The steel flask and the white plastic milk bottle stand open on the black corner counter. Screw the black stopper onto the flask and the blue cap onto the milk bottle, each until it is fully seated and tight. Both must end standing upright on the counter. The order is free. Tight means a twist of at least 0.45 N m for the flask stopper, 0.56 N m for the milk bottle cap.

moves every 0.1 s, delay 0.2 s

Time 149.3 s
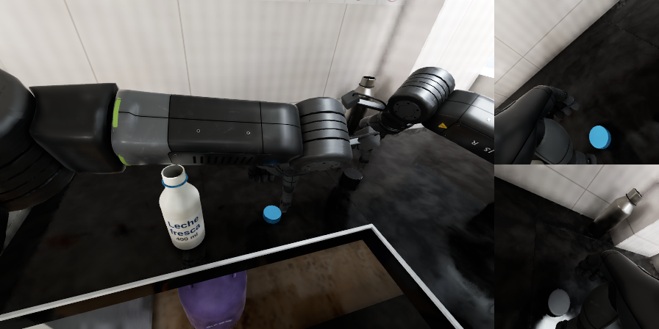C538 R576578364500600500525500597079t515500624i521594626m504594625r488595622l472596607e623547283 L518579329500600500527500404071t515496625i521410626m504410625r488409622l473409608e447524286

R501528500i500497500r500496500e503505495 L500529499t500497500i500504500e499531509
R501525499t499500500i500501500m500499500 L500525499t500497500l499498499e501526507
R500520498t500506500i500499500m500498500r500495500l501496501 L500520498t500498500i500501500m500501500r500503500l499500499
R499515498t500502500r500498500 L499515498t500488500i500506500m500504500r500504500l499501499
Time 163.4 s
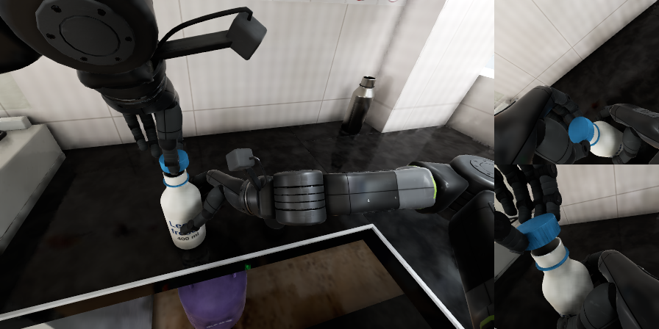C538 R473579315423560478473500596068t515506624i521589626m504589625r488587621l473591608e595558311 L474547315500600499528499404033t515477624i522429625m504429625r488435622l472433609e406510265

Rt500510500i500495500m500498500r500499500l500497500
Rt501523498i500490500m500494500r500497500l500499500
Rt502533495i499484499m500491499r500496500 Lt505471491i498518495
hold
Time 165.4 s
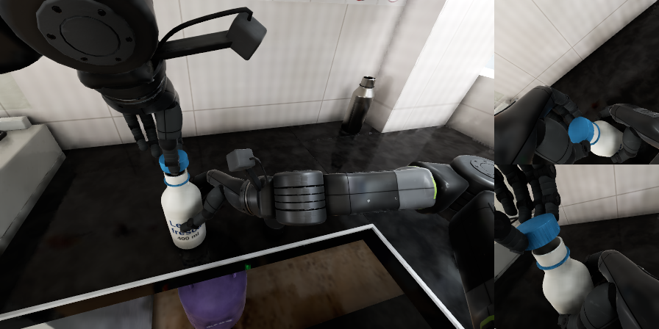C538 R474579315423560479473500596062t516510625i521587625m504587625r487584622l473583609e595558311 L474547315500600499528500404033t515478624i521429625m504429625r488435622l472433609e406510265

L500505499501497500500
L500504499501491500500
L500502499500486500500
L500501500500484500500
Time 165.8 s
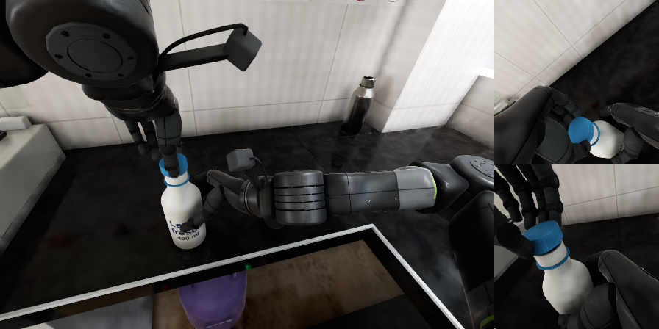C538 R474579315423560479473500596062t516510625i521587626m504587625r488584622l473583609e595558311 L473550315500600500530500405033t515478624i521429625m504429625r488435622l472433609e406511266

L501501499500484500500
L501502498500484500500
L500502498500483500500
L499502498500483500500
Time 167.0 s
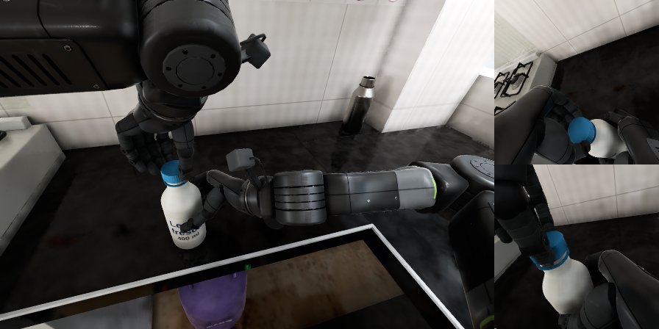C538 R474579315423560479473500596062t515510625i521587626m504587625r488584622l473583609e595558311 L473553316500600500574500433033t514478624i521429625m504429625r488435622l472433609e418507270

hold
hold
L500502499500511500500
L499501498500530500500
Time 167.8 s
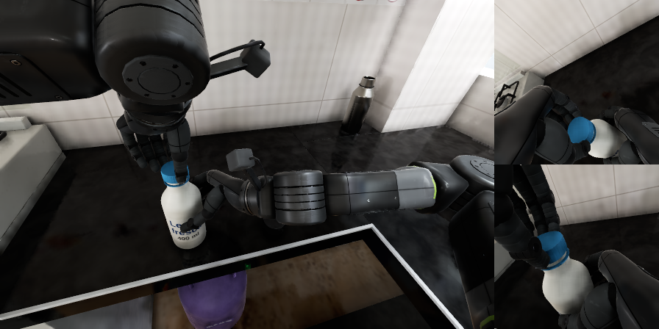C538 R474579315423560479473500596062t515510625i521587626m504587625r488584622l473583609e595558311 L473553316499600500541500409033t514478624i521429625m504429625r488435622l472433609e406513268

L499500499500554499500
L499501499500553500500
L498501499500553500500
L498501499500552499500
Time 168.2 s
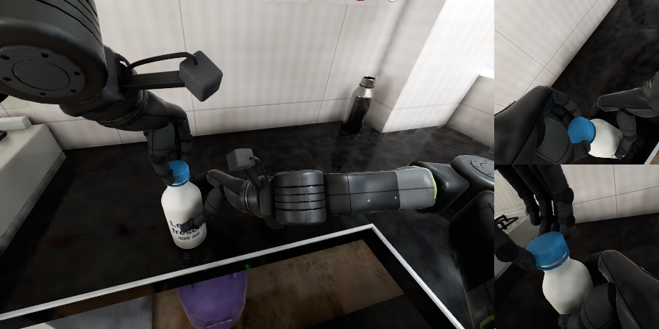C538 R474579315423560479473500596062t515510625i521587626m504587625r488584622l473583609e595558311 L473553315500600499471499404033t515478624i521429625m504429625r488435622l472433609e393527265

L499501500500553499500
L499501500500553499500
L499501500500553499500
L499501500500553500500
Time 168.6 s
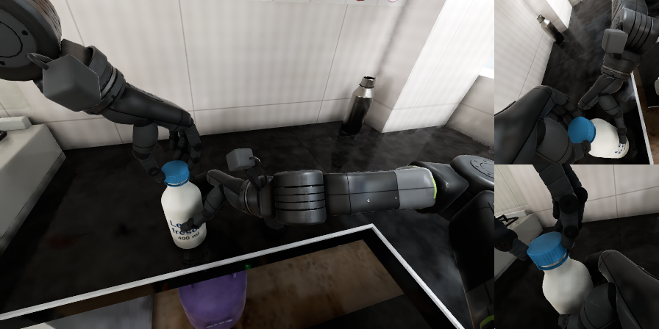C538 R474579315423560479473500596062t515510625i521587626m504587625r488584622l473583609e595558311 L473553315499600500415499447033t515478624i521429625m504429625r488435622l472433609e393539269

L500501500500554500500
L500500500500554500500
L500501500500554500500
L500501499500553500500
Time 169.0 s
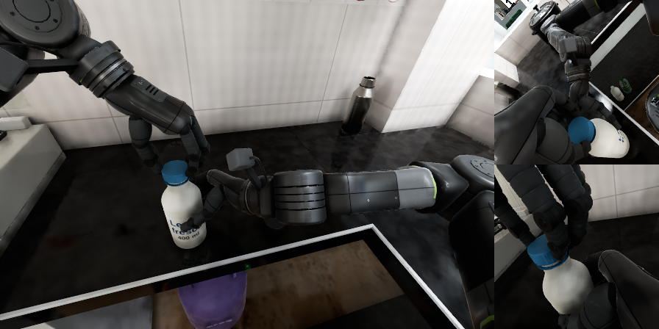C538 R474579315423560479474500596062t516510625i521587626m504587625r488584622l473583609e595558311 L473553315500600500401500515033t515478624i521429625m504429625r488435622l472433609e404544278

L501501499500554500500
L506492497502555498500
L515483494505556493500
L500500499501535500500
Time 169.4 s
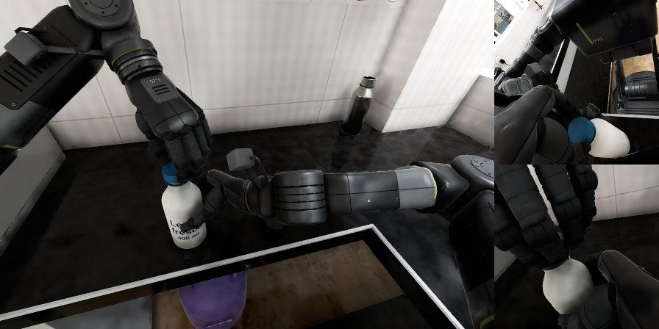C538 R474579315423560479473500596062t515510625i521587626m504587625r488584622l473583609e595558311 L473553315501600500435500576033t515478624i521429625m504429625r488435622l472433609e418535284

L491507501499513504500
L488508502t500469490m501508497
hold
L498504501500499501500
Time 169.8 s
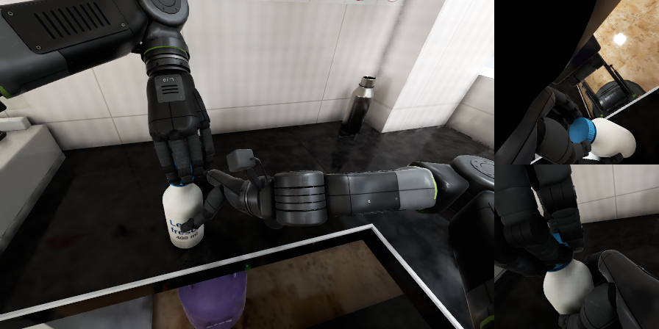C538 R473579315423560479473500596062t515510625i521587626m505587625r488584622l473583609e594558312 L473553315501600500470500595033t515478624i521429625m504430623r488435622l472433609e425518280

hold
hold
Re501501500 L499499499500500500500e500500500
Re501501500 L499499499e500500500
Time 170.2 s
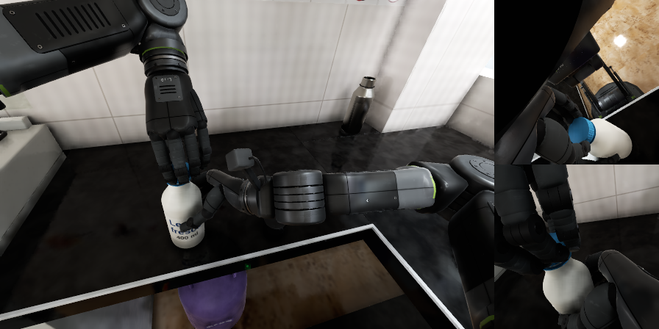C538 R473579315423560479473500596062t516510625i521587626m504587625r488584622l473583609e595558311 L473553315501600500469501595033t514478624i521429625m504429623r488435622l472433609e426518280

Re501501500 Le500501500
Re501501499 Le500503501
L500499499500500500500
hold
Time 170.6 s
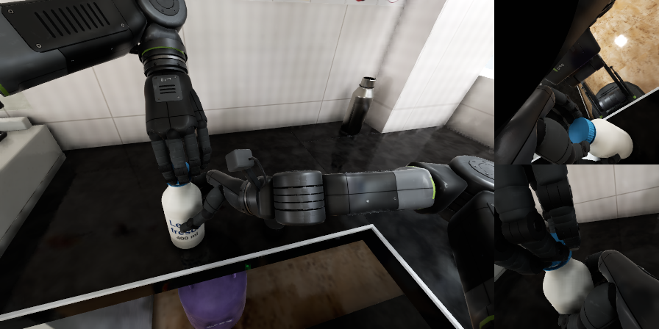C538 R473579315423560479473500596062t516510625i521587626m504587625r488584622l473583609e595558311 L473553315502600499469501595033t513478624i521429625m504429623r488435622l472433609e425517279

Lt504470490m500510498
hold
R500500498
L499499499500500500500
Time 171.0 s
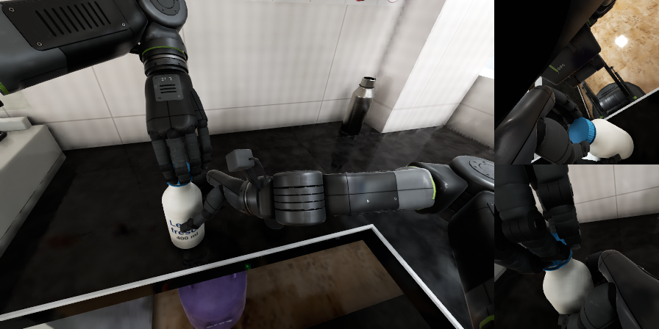C538 R473579315423560479473500596062t516510625i521587626m504587625r488584622l473583609e595558311 L473553315502600499469502595033t513478624i521429625m504429624r488435622l472433609e426517279

hold
hold
hold
Lt502480495i500512497m501506499
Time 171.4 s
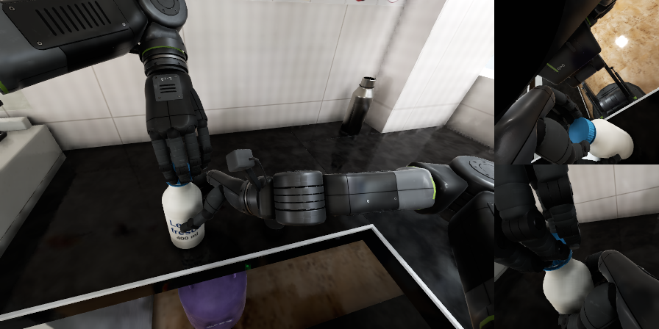C538 R473579315423560479473500596062t516510625i521587626m504587625r488584622l473583609e595558311 L473553315502600499469502595033t514478624i521429625m504429624r488435622l472433609e426516279

Lt500495500i500503500m500502500
Lt500501500i500499500m500499500r500499500l500499500
Lt500501500i499499500m500499500r500498500l500498500
Lt500501500i500498500m500498500r500497500l500497500
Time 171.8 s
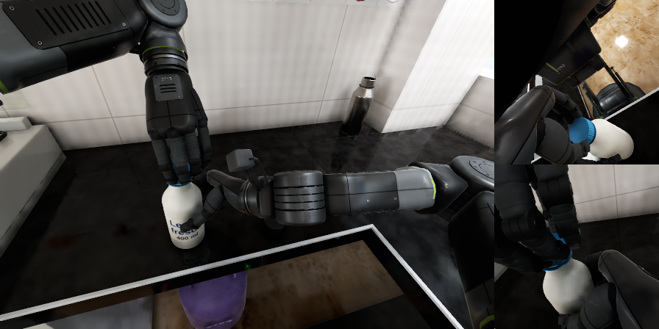C538 R473579315423560479473500596062t516510625i521587626m504587625r488584622l473583609e595558311 L473553315502600499469502595035t513479625i521428626m504428624r488435622l472433609e426516279

Lt500502500i500498500m500498500r500497500l500497500
Lt501507499i500494499m500493500r500491500l500491500
Lt501508500i500492500m500489501r500486500l500486500
Lt501506500i500494500m500492501
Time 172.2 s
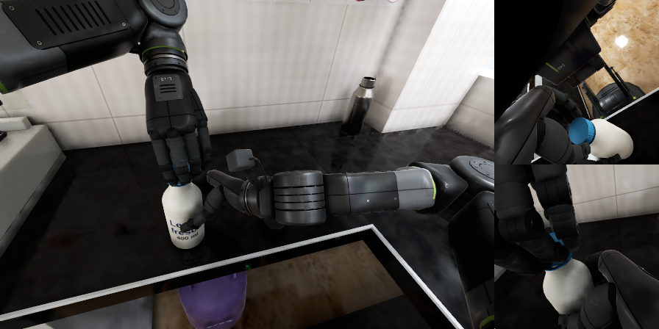C538 R474579315423560479473500596062t516510625i521587626m504587625r488584622l473583609e595558311 L473553316502600499469502595041t513481625i521425626m503425624r488431622l472429609e426516279

Li500498500m501498500
L500500498501494501500m501502500
L499503498501476502500t501500500e478505495
L497504499501458502500e459512490
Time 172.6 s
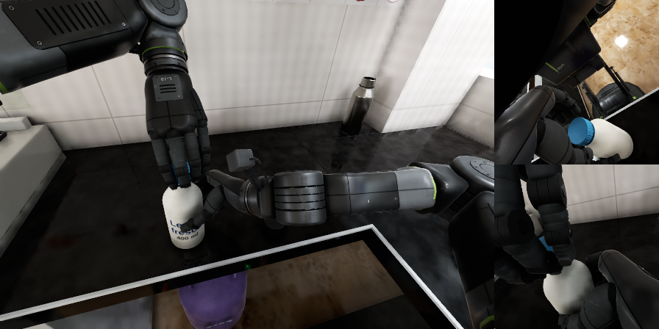C538 R474579315423560479473500596062t516510625i521587626m504587625r488584622l473583609e595558311 L473553315502600499468501595055t514488624i521419625m504417625r488418622l472416609e426516279

L496503499500448500500e450518488
L497501498500445499500e448519483
L499499497500445499500e451517478
L501498498500445499500
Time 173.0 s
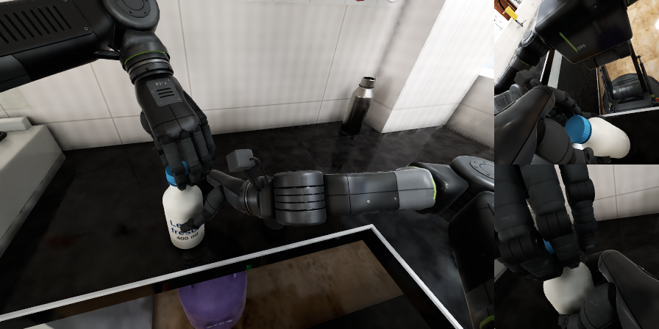C538 R474579315423560479473500596062t516510625i521587626m505587625r488584622l473583609e595558311 L472554316499600500423499564054t515488624i521419625m504419625r488418622l472416609e409521274

L501498498501445499500
L501498498501445499500t500499500r500502500l500503500e473479462
L501498498501445499500t500493500i500503500m500501500
L501499498500452499500t500497500i500502500m500502500r500502500l500502500e493467466
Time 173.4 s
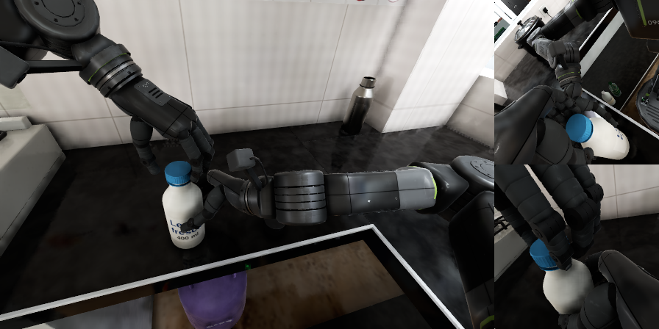C538 R474579315423560479473500596062t516510625i521587626m504587625r488584622l473583609e595558311 L473554315499600500400499495054t515488624i521419625m504419625r488418622l472416609e395519261

L500499499500470499500t500493500i500504500
L500499499t500501500i500501500
hold
Lt500498500m500503500r500504500l500503500
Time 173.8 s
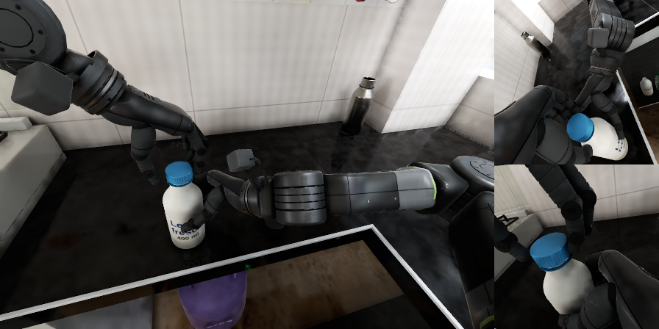C538 R474579316423560479473500596062t515510625i521587626m504587625r488584622l473583609e595558312 L473554315500600499417500445046t515482624i521422625m504420625r488420622l472419609e393511253

Lt500496500m500505500r500505500l500504500
Lr500505500l500504500
Lt500496500m500505500r500505500l500504500
Lt500496500m500505500r500505500l500504500
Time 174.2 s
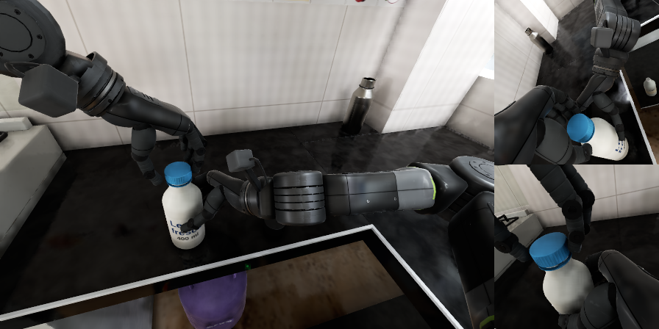C538 R474579315423560479473500596062t515510625i521587626m504587625r488584622l473583609e595558311 L473555315500600500417500444042t515481624i521422625m504424625r488424622l472422609e393511253

Lt500496500m500499500r500505500l500505500
Lt500496500r500505500l500505500
Lt500495499i500503500m500503499r499500500l500501500
Lt501489497i500507499m500507498r500499500
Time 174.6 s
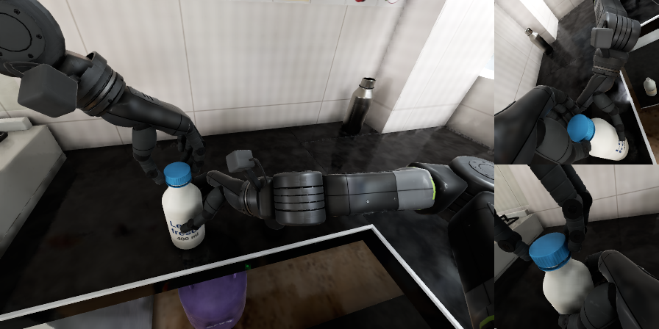C538 R473579315423560479473500596062t515510625i521587626m504587625r488584622l473583609e595558311 L473554315500600500417500444038t515477625i521422625m504425625r488431622l472428609e393511253

Lt501488497i500508499m500508499r500498500
Lt501485496i500509498m500508498
Lt501482495i500510498m500508498
Lt501481495i499510499
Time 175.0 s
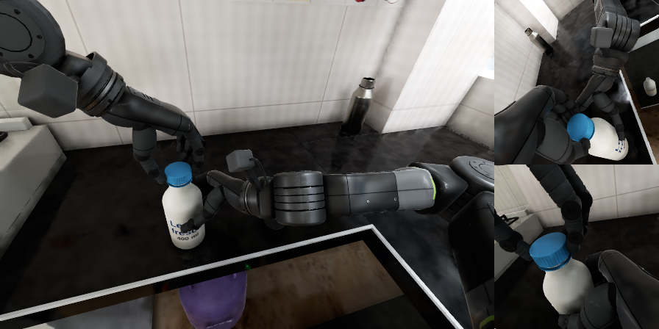C538 R474579315423560479473500596062t515510625i521587626m504587625r488584622l473583609e595558311 L473555315500600500417500444035t516475624i521424625m504426625r488430622l472428609e393511253

Lt501479494i499512498m500509498r500501500l500501500
Lm501510498
Lt502478493i500513497
L500499499500515500500t502477493r500501500l500501500
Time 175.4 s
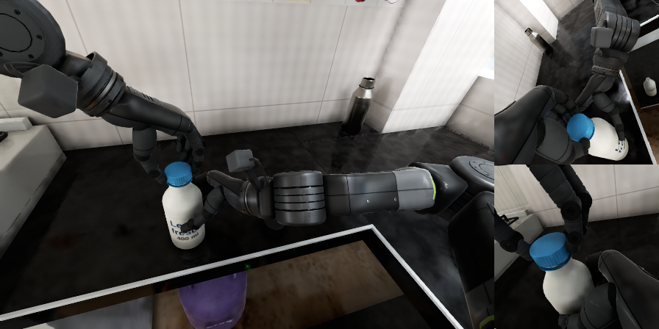C538 R474579315423560479473500596062t515510625i521587626m504587625r488584622l473583609e595558311 L473555315500600500417500445034t515474624i521424625m504427625r487430622l472428609e393511253

L500499499500536501500i499513498m500511497
L500499499500549500500t501475492i499514498e509531534
L500499499500548500500t501474491i499515497
L500499498500541499500
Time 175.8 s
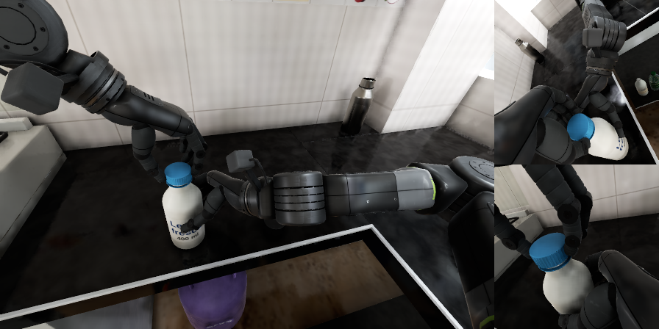C538 R474579315423560479473500596062t515510625i521586626m504587625r488584622l473583609e595558312 L473555315499600500404499471033t516474624i521424625m504427626r488431622l472429609e394519261

L501499498500534500500t502473491m501511497
L500499498500530500500t501472490i500517496m501512496e521507521
L500499498500529500500t498472490
L500499498500529500500t495472490m502510497
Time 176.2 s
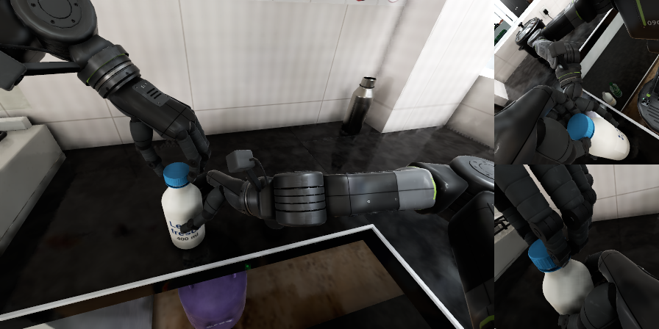C538 R474579315423560479473500596062t515509625i521586626m505587625r488584622l473583609e595558311 L473554315500600500403500524032t520474624i520424625m503428625r488432622l472429609e401525270

L500499497500529501500t493472490
L500499497500525501500e521501513
L500499497500518501500t490472490
L500499497500513501500
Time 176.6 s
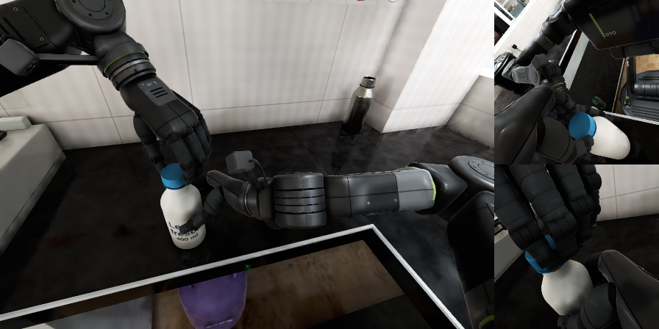C538 R473579315423560480474499597062t516508625i521585626m504586625r488583622l473583609e595559311 L473554315500600500418500558031t523473624i519424625m503430625r488432622l472429609e409527276

Rt497534493m500491499 L500499497500511501500t488472489
L499499497500511500500
L499499498500511500500t486472489i502518496
R500499499500500500500 L500499499500499500500
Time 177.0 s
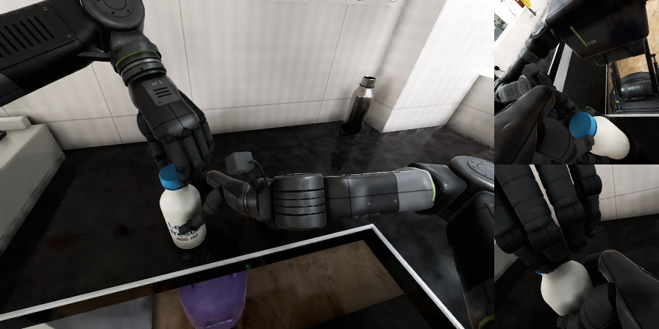C538 R473579315423560480475499597062t516508625i521585626m504586625r488583622l473583609e594559311 L473554315500600500429500570031t523473624i519424625m503431625r488432622l472429609e412527278

Lt484473489m502507498
hold
hold
Lt486473489i502518496
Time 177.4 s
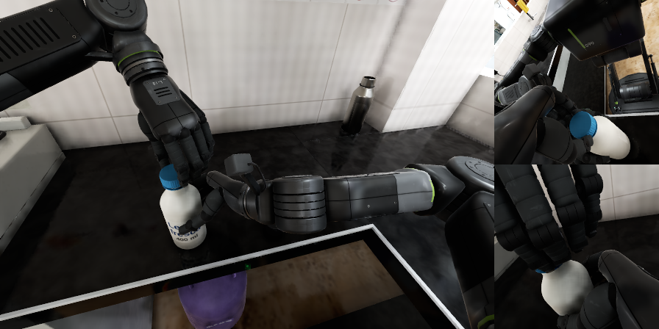C538 R473579315422560482476498597062t516508625i521585626m504585624r488583622l473583609e594559311 L473554315501600499428501570031t520473624i519424625m503430625r488432622l472429609e412527278

Rt497529495i500487499m501493500r501496499 Lt488477491i502516497m501507497
Rt498513499i500495500m500497500r500498500 Lt494490497i501507499m501503499
Rt500499500i500501500m500501500r500501500 Lt501500500i499500500m500499500
Ri500501500l500501500 Lt500501500i499499500r500499500l500499500
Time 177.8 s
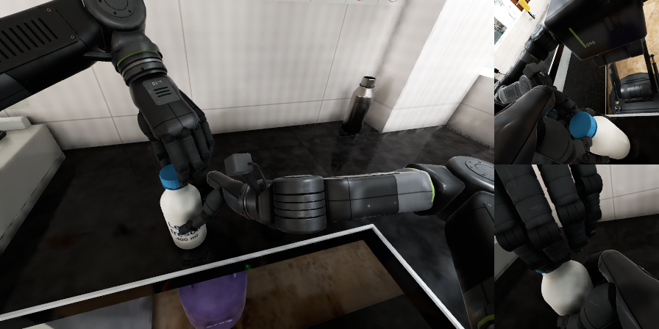C538 R473579315422560482476498597063t516507625i521585626m504585624r488582621l473583609e594559311 L473554315501600499428501570031t520474624i520424625m504430625r488432622l472429609e412527278

Rt500499500i500502500m500502500r500502500l500503500 Lt503502500i500498500m500497500r500497500l500497500
Rt500499500i500502500m500502500r500503500l500503500 Lt501502500i500498500m500497500r500496500l500496500
Rt500497500i500504500m500505500r500505500l500505500 Lt501505500i500495500m500494500r500494500l500494500
Rt499491500i500509500m500509501r500511500l500508498 Lt498513500i501492500m500491500r500489500l500489500
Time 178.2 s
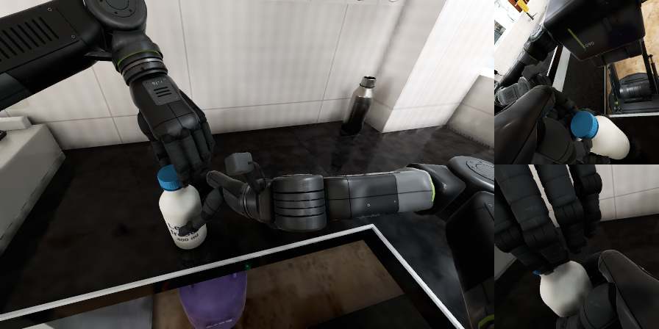C538 R473579315422560481475499597068t516504625i521587626m504587624r488584622l472585609e594559311 L473554315501600500429501571036t519476624i519422625m504428625r487430622l472428609e412527278

Rt499493500i500507500m500507501l500507498 Lt497512500i502494500
Rt499497500l500506498 Lt496508500i502498500
Lt497502500i501502500
Rt500502500 Lt498499500i500504500
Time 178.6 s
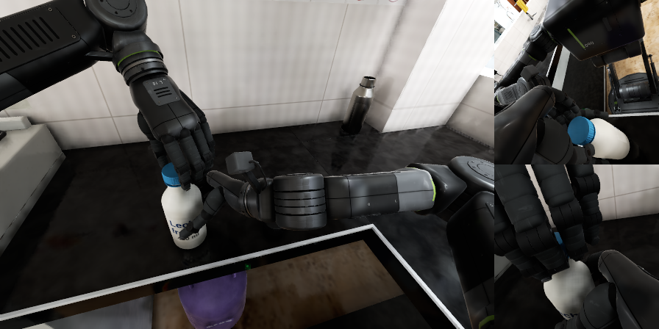C538 R474579315423560480475499597084t515497625i521595626m504596625r488595622l473592608e595559311 L473554315501600500429501571056t517488624i520414625m504419625r487419622l472416610e412527278

hold
Li500502500
hold
hold
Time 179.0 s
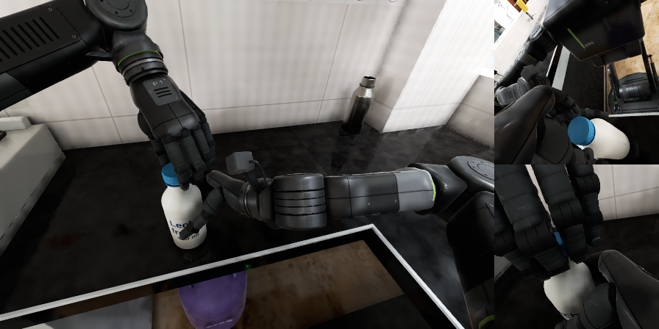C538 R473579315423560480475499597082t515498625i521595626m504596625r488596622l473595607e595559311 L473554315501600500429501571054t515488624i521418625m504419625r487418622l472416609e412527278

R511489502t500494500i500506500m500505500r500506500l500506497 L499494498500494500500
R525480506t500489499i500510499m500511500r500510500l500507496 L499489498500488500500
R539475513500503501500t500491498r500507500l500507497 L499483498500483500500
R546478518500505501500i500504499r500505500l499506497 L500482497500481500500e489487488
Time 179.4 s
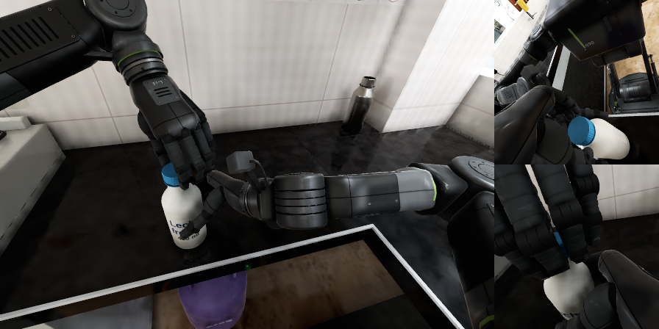C538 R476577315423560480475499597090t515495625i521600626m504599626r488599622l473597606e600556308 L473553315501600500426501567054t515488624i521418625m504419625r487418622l472416609e411526277

R549484525501508502500l499505497 L499482495500480500500
R550489529501510502500r500502500 L498483493501479500500
R549495532501512502500 L497485490501479499500
R548496533501513502500 L496486489500479499500
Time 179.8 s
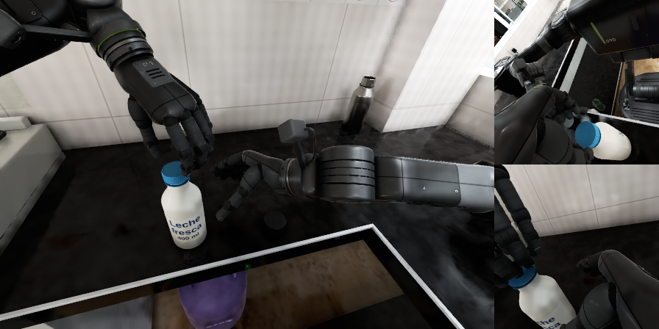C538 R494569324420559487483498598096t515488623i521605624m504607625r487607622l472603603e616553294 L472546314500600500411500546054t515488624i521418625m504419625r487418622l472416609e405521272

R548498533501513503500 L496487490500479499500e482490480
R549498533501513503500 L498488493500479500500t500503500i500497500m500497500r500497500l501497500e487487481
R549499533501514502500 L500489496500479500500t500508500i500492500m500491500r500492500l501495500e490487482
R548498534501514502500 L500490498500479500500t500513500i500488500m500487500r500488500l501492498e492488484
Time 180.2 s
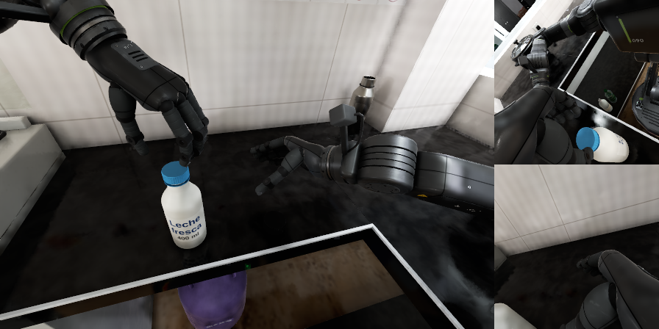C538 R513568338417556502500497600096t515488623i521605624m504607625r487607622l473601604e626554280 L472541311501600500402501519054t515488624i521418625m504419625r487418622l472416609e398518264

R547499534501514503500 L500490500500479500500t500510500l500494498e494488485
R547499533502513503500 L499490500500479500500l500495498e495488485
R547499533501514502500 L500490500500479500500e497487485
R547498533501514502500 L501489501501479500500e498486485
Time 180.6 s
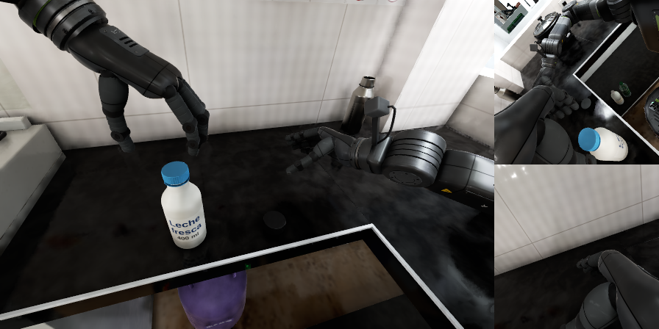C538 R532568353417552518518496598096t515488623i521605624m504607625r487607622l473601604e630554272 L472538311500600500400500490078t515500624i521407625m504406625r487406622l473409609e396513258

R547498533501514503500 L502490501501480500500e500485486
R548499534502514503500 L503493502500479500500e502485487
R547498534502514503500 L505497503500479500500e504485488
R546498533501513502500 L508499503500480499500e507484490
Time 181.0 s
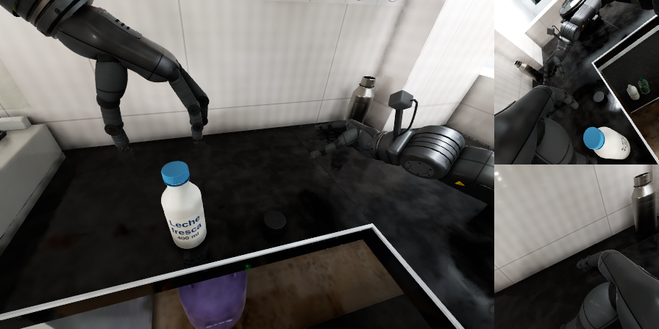C538 R551568367420549533536496593096t515488623i521605624m504607625r487607622l473601604e632554268 L473534312500600500407500462080t515501624i521406625m504405625r487406622l473406607e396507253

R547498534501514502500 L512503503500480500500
R547499534501514503500 L515507504500479500500
R547499534501514503500 L519513504500479500500
R547498534501514503500 L522518505501479500500
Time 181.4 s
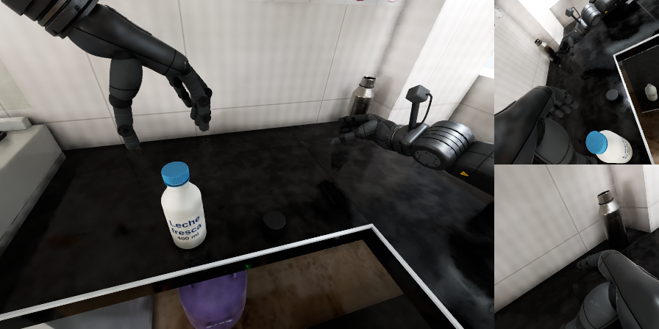C538 R570568382425546548552496585096t515488623i521605624m504607625r487607622l473601604e631554269 L477535313500600500421500438080t515501624i521406625m504405625r487406622l473406607e399501250

R547497534502514502500 L527524505501479500500e532476498
R546498533502514502500 L531530506500479500500e541475501
R546498533501514502500 L536536506500480500500e549478506
R545498534501514503500e489499522 L538540507500481500500e549488516
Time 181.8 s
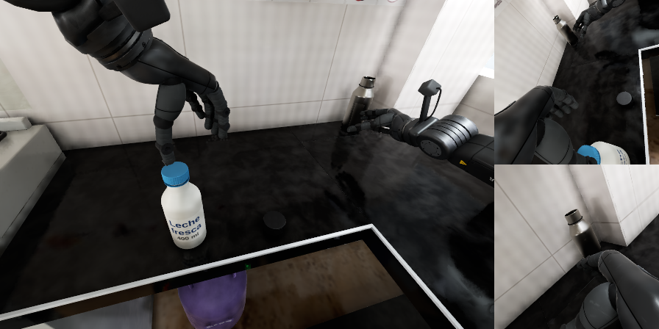C538 R589567396434542562567497574096t515488623i521605624m504607625r487607622l473602604e629555274 L486543316500600500443500418080t515501624i521406625m504405625r487406622l473406607e411492249

R545498534501514503500 L539542507501483500500e546499526
R544497534502514502500 L540543507501483499500e544510534
R538498529501512502500 L540542506500484499500e543518537
R531497523501510502500 L539541506500484499500e542526539
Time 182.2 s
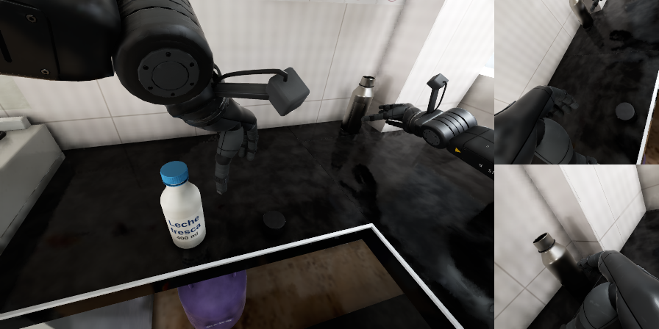C538 R608567410445539574580499560096t515488623i521605624m504607625r487607622l473602604e624555283 L501559319499600500464500407080t515501624i521406625m504405625r487406622l473406607e429491258

R518496513 L533535505500486500500e536529535
L527528503501488499500e528528529
L515515501e517519518
L505505499
